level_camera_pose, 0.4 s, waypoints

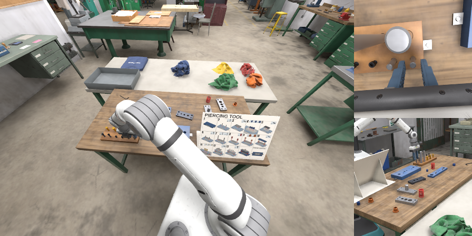R -298 703 399, 2 99 13, 100 -1 -9, 28. Base. Camera 766, 0 78 62, 100 0 0
R426676350502599513600499491028 B500500500

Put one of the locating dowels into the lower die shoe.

hold
